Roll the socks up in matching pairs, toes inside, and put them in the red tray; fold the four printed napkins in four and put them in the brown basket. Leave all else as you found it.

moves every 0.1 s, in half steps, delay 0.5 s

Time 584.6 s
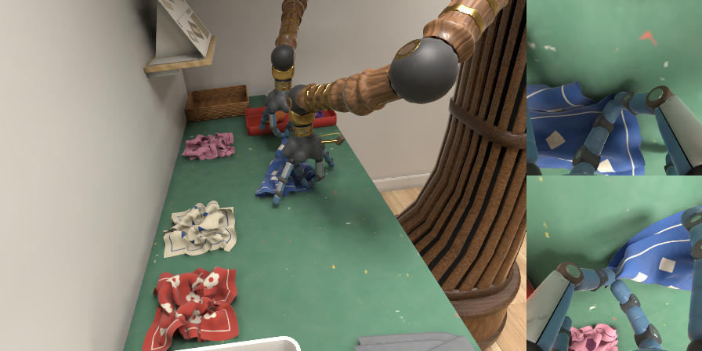C531 R503641551493600500428495431000t500488676i616500677m500507673r384500677e540524638 L517656488501600499569499427000t500514676i632500668m500501675r367500668e563547404

L500494502t500515502i516500489m500477502r484500489
L502488500t500515504i513500490m500474505r487500490
L504486498i509500493r491500493
L504488498m500490502r495500496
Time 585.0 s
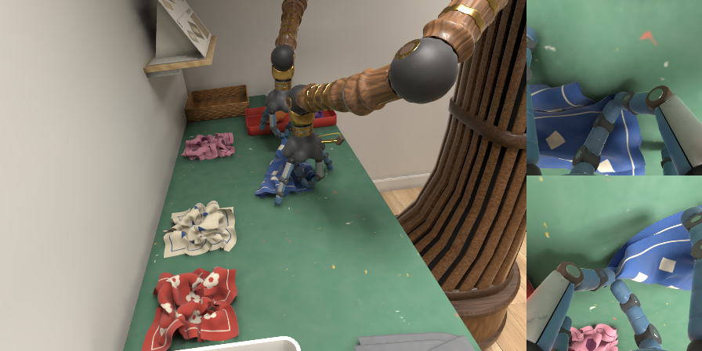C531 R503641551493600500428495431000t500488676i616500677m500507673r384500677e540524639 L517656488501600499568499427000t500514676i625500672m500500675r374500672e563547404

L502490498
L502490498
L502494500
hold
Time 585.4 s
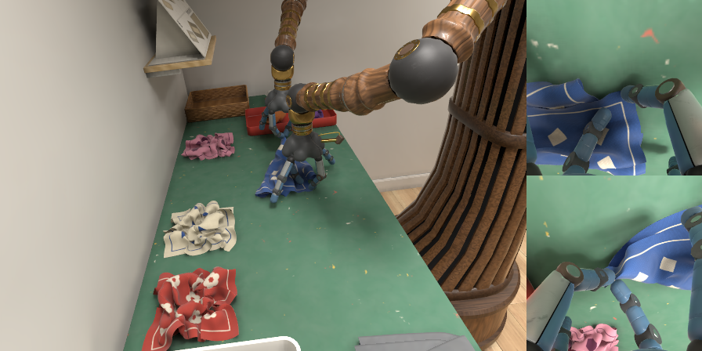C531 R503641551493600500428495431000t500488676i616500677m500507673r384500677e540524639 L516654488500600500568500427034t500528679i643500660m500475678r357500659e564546403

hold
hold
hold
hold
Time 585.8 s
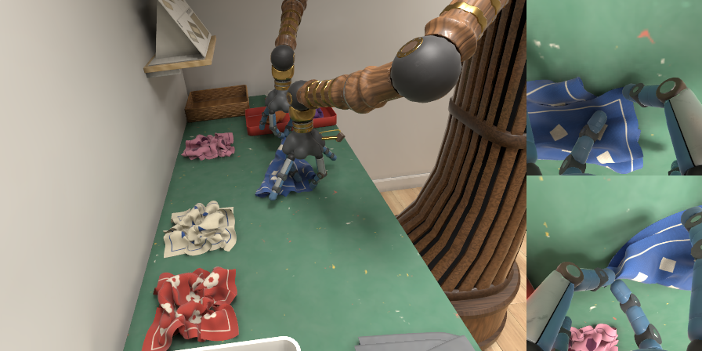C531 R503641551493600500428495431000t500488676i616500677m500507673r384500677e540524639 L516652488500600500568500427039t500529679i646500657m500471679r354500657e564545402

hold
hold
hold
hold
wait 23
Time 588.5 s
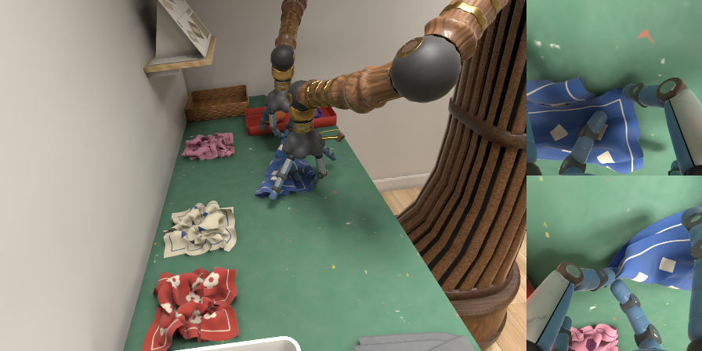C531 R503641551493600500428495431000t500488676i616500677m500507673r384500677e540524639 L516652488500600500568500427039t500529679i646500658m500471679r354500657e564546402

hold
hold
hold
hold
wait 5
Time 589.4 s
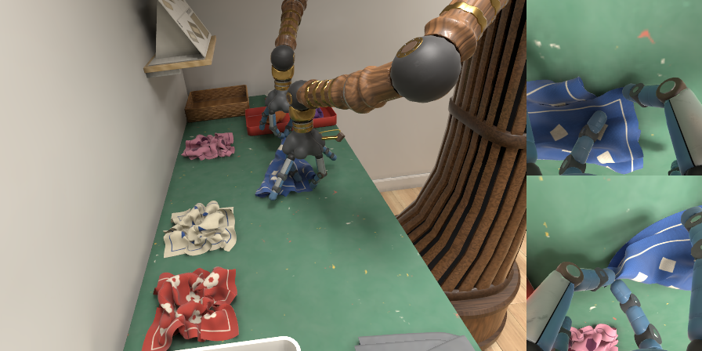C531 R503641551493600500428495431000t500488676i616500677m500507673r384500677e540524639 L516652488500600500568500427039t500529679i646500658m500471679r354500657e564546402

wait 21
L502506500502500502500
L500512500
L500512500
L502508500500500502500
hold
hold
hold
hold
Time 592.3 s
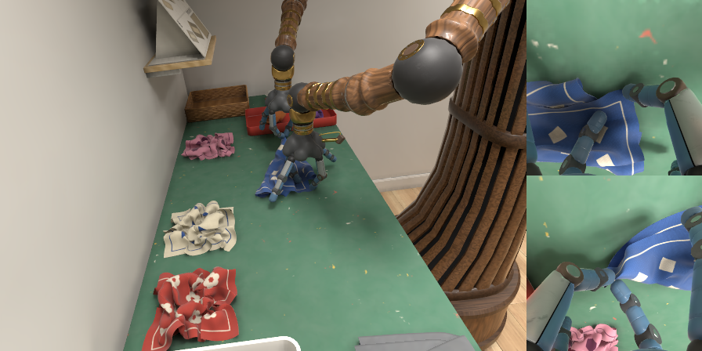C531 R503641551493600500428495431000t500488676i616500677m500507673r384500677e540524639 L516655488500600501568501427039t500529679i646500658m500471679r354500657e565547402

hold
Lt500501501
hold
Lt500502501
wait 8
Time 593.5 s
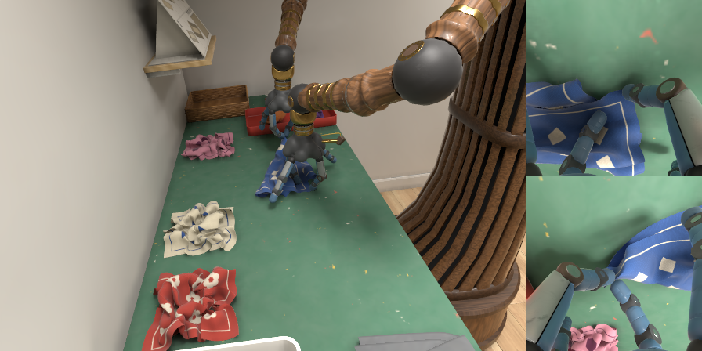C531 R503641551493600500428495431000t500488676i616500677m500507673r384500677e540524639 L516655488499600501568501427039t500530678i646500658m500471678r354500657e565547402

hold
Lt500503500
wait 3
Lt500496499i498500501m500507497r502500502
Lt500491497i495500505m500514494r506500505
L502500500t500487494i492500506m500519491r508500506
Lt500491496i492500506m500512494r508500506
Lt500508504i505500496m500487506r495500495
Lm500483508
Lr493500494
hold
Lt500503501m500497501
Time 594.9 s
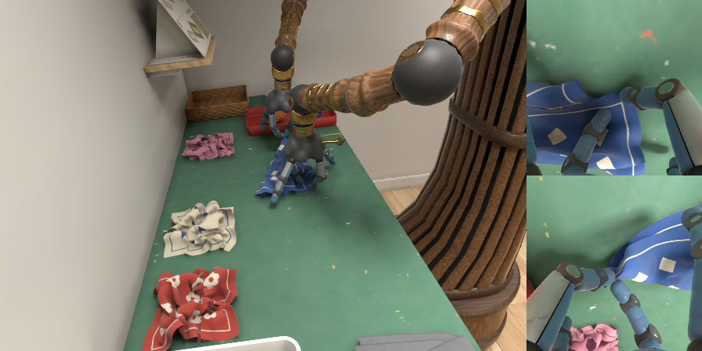C531 R503641551493600500428495431000t500488676i616500677m500507673r384500677e540524639 L516655488499600501568501427014t500519674i640500663m500486672r361500663e565547402

Lt500503501
Lt500504501
Lm500497501
Lt500504502
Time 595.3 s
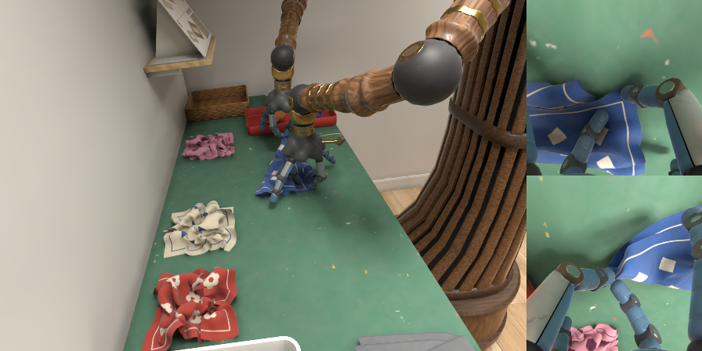C531 R503641551493600500428495431000t500488676i616500677m500507673r384500677e540524639 L516655488499600501568501427035t500527678i646500657m500472678r355500658e565547402

hold
Lm500498501
hold
hold
Lt500504502m500498501
hold
hold
Lm500499501
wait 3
L502502500502500502500t500498501m500504500
L502502500504500504500t500495500m500505500
L500504502t500495500m500506500
L496504504t500499499m500506499
L494504506m500506499
L494504506m500506500
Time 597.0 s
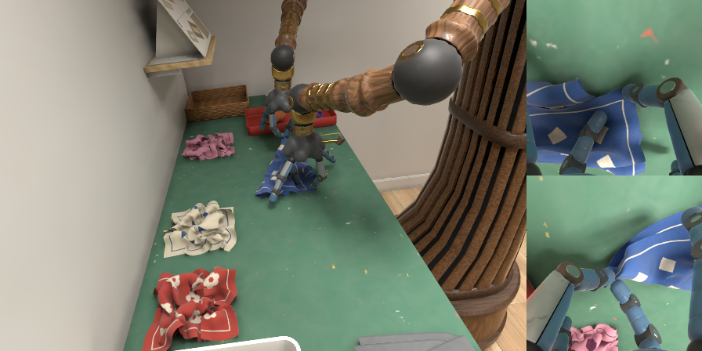C531 R503641551493600500428495431000t500488676i616500677m500507673r384500677e540524639 L516655488499600501568502427039t500529679i646500657m500471679r354500657e565547402

L496504506
L496504506t500499500m500505500
L496504508m500506500
L496504508m500506500
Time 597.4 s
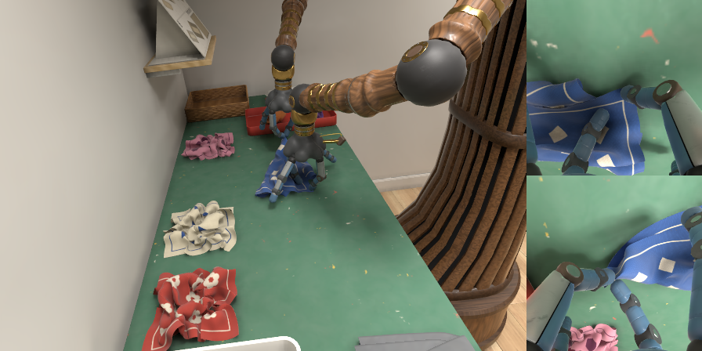C531 R503641551493600500428495431000t500488676i616500677m500507673r384500677e540524639 L516655488498600502568503427029t500526679i646500657m500478679r354500657e565547402

L495504508t500498499m500506499
Lm500506499
L496504506m500506499e493500508
L497504508m500505500
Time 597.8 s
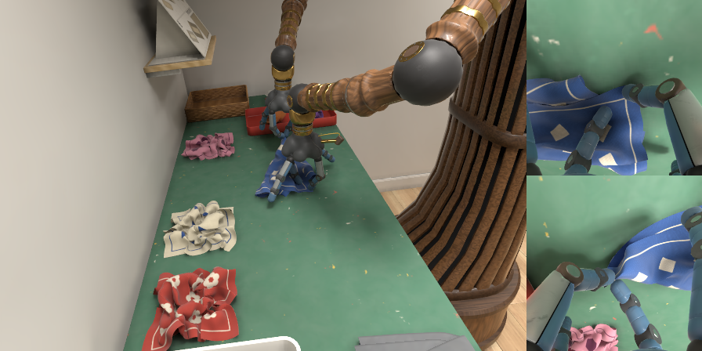C531 R503641551493600500428495431000t500488676i616500677m500507673r384500677e540524639 L515655489498600502568503427027t500529679i646500657m500483679r354500657e565547403

Lt500499500m500506502
Lm500506501
Lt500495498m500507497r500500501
Lt500487494i496500503m500515490r503500503
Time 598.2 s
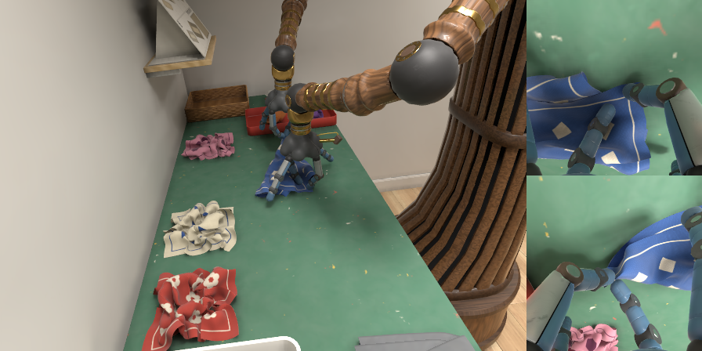C531 R503641551493600500428495431000t500488676i616500677m500507673r384500677e540524639 L514655490498600502568503427021t500530679i646500657m500490679r354500657e563547404

L502504500t500480490i492500506m500524482r508500506
L502500500500500500500t500483491i492500506m500522483r508500506
L502498500i492500506m500519486r508500506
Li492500506r508500506
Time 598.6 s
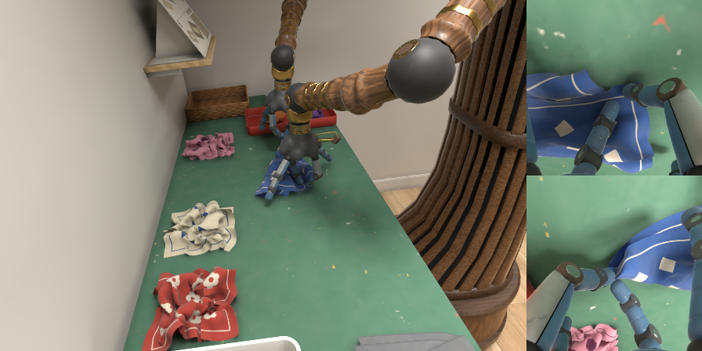C531 R503641551493600500428495431000t500488676i616500677m500507673r384500677e540524639 L513655491497600502568503427012t500529679i646500657m500498680r354500657e563547404

Li492500505r508500505
Li492500505m500519486r508500505
Li492500505r508500505
Li492500505r508500504
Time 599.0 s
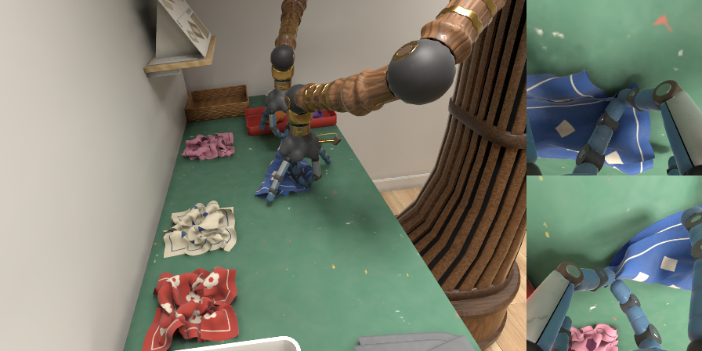C531 R503641551493600500428495431000t500488676i616500677m500507673r384500677e540524639 L513655491498600502568503427000t500520676i639500663m500507674r362500663e563547404

Li491500505r508500504
Li491500504r507500504
Li493500503
Lr505500503
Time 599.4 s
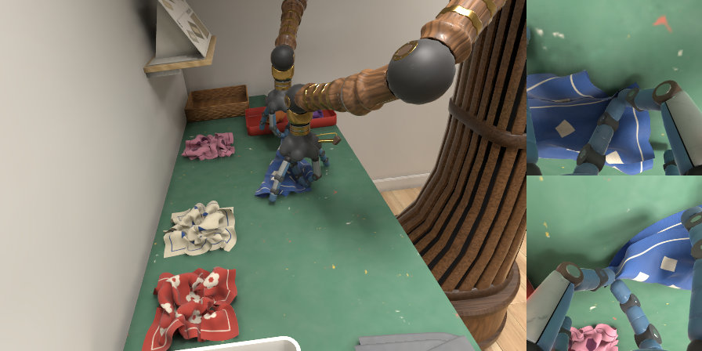C531 R503641551493600500428495431000t500488676i616500677m500507673r384500677e540524639 L513655491498600502568503427000t500521676i629500670m500507674r371500670e563547404

hold
hold
L502486500500500498500i501500500m500517487r501500500
L502476500498500498500t500494496i510500495m500502496r490500495
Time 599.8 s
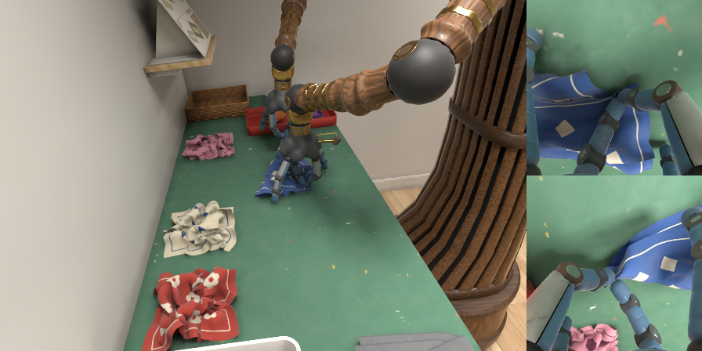C531 R503641551493600500428495431000t500488676i616500677m500507673r384500677e540524639 L513655491498600502568503427000t500521676i618500676m500507674r380500675e563547404

L502480498t500505501i520500489m500476504r483500491
L504492496t500511503m500465504r477500486
L506498496i519500487m500467505r481500487
L506500496i513500490m500478503r486500489
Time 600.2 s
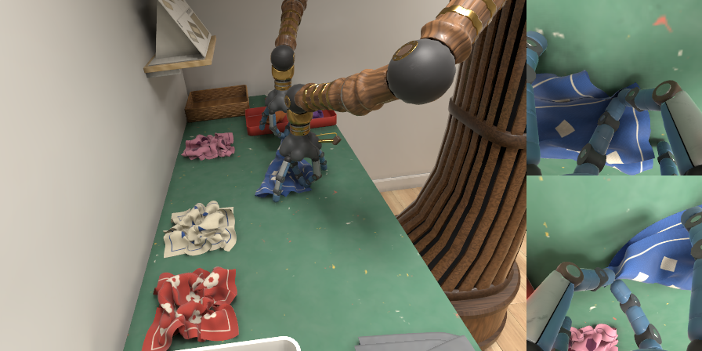C531 R503641551493600500428495431000t500488676i616500677m500507673r384500677e540524639 L513654491498600502568503427000t500521676i616500676m500507675r384500677e563547404

L506498496
L506498496
Lm500498500
L506498498
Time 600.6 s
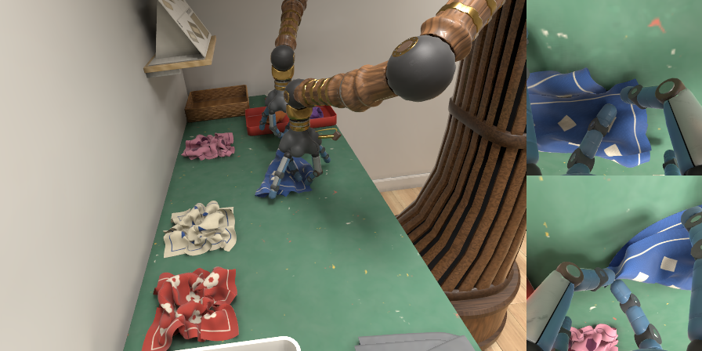C531 R503641551493600500428495431000t500488676i616500677m500507673r384500677e540524639 L514652490498600501568502427032t500530678i637500665m500479678r362500664e563546403

L506498496
L506498496
L506498496
L506498496
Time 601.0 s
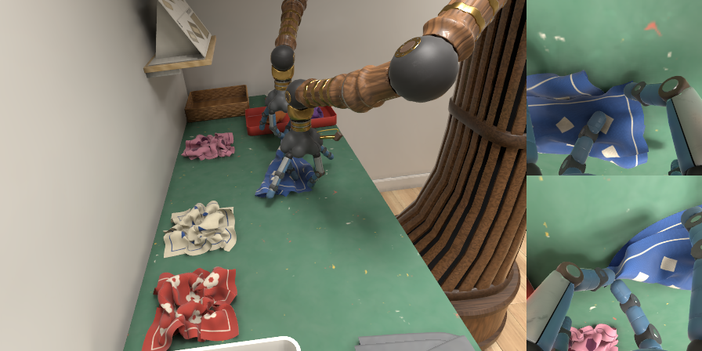C531 R503641551493600500428495431000t500488676i616500677m500507673r384500677e540524639 L515652489498600501568502427043t500532679i645500658m500469679r354500658e563546403

hold
hold
hold
hold
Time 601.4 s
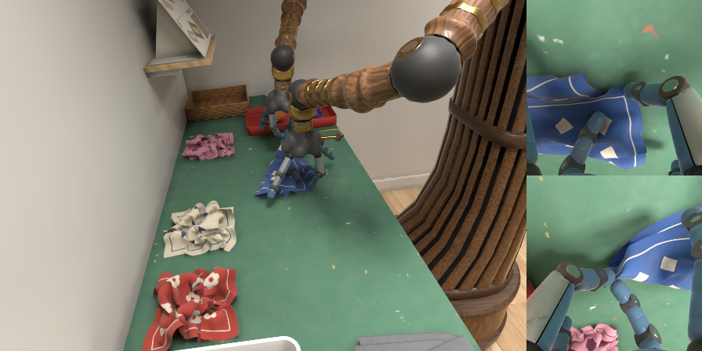C531 R503641551493600500428495431000t500488676i616500677m500507672r384500677e540524639 L515652489498600501568502427044t500532679i645500658m500468679r354500658e564546402

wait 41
L500504502
L500508502
L498510502
L498510504
L500508504
L502506500
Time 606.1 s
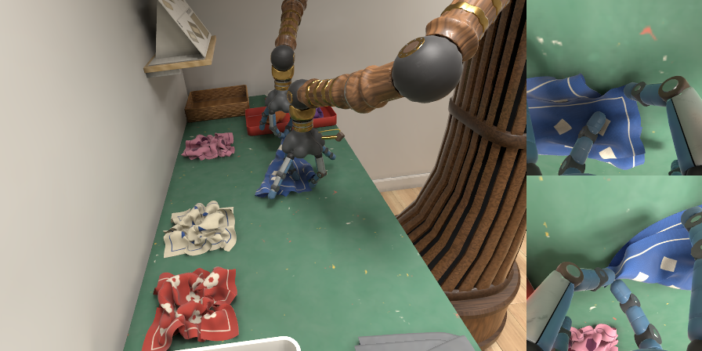C531 R503641551493600500428495431000t500488676i616500677m500506672r384500677e540524639 L516652488499600501568502427044t500532679i645500658m500468679r354500658e564546402

L502506500
L502506500
L502506500
hold
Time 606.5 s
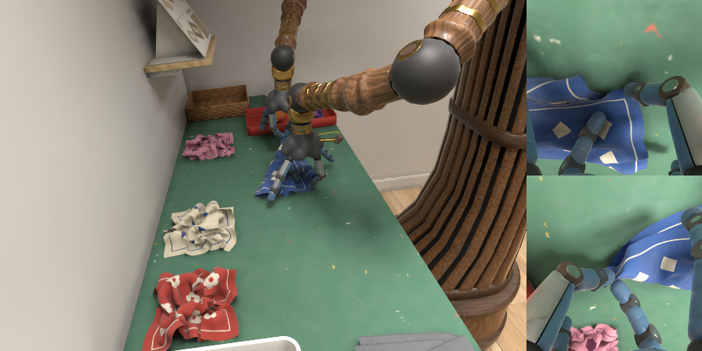C531 R503641551493600500428495431000t500488676i616500677m500506672r384500677e540524639 L515654489499600501568502427044t500532679i645500658m500468679r354500658e564547403

Lt500501501
hold
Lm501500500
hold
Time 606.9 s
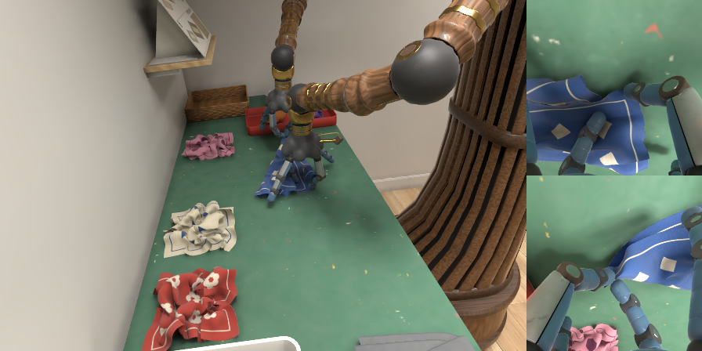C531 R503641551493600500428495431000t500488676i616500677m500506672r384500677e540524639 L515655489499600501568501427044t500531678i645500658m500468679r354500658e564547403

Lt500502501
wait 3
Lt500493501
hold
Lt500493501
Lt500493501
L498510502502500502500t500493501
Lt500493500
Lt500493500
Lt500491499
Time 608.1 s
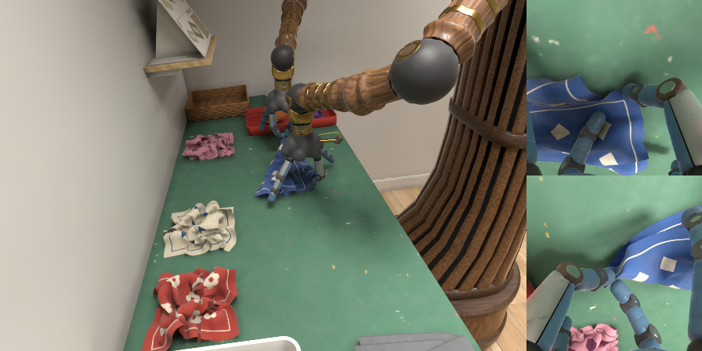C531 R503641551493600500428495431000t500488676i616500677m500506672r384500677e540524639 L515654489499600500568501427040t500528680i645500658m500468679r354500658e564547403

hold
Lt500491499
Lt500489498
Lt500487496
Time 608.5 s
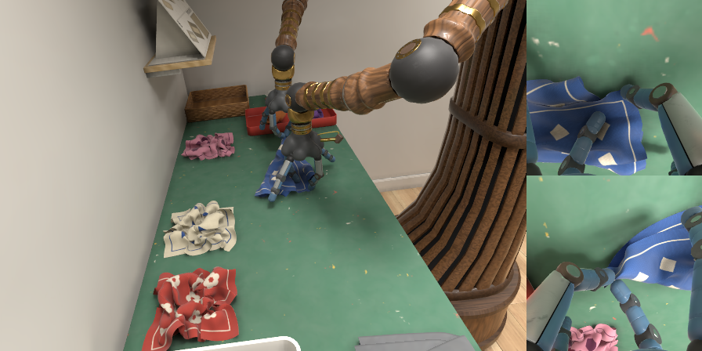C531 R503641551493600500428495431000t500488676i616500677m500506672r384500677e540524638 L516654488500600500569499427038t500526683i645500658m501468679r354500658e563547404

Lt500480491
Lt500477488
Lt500482489
Lt500498498
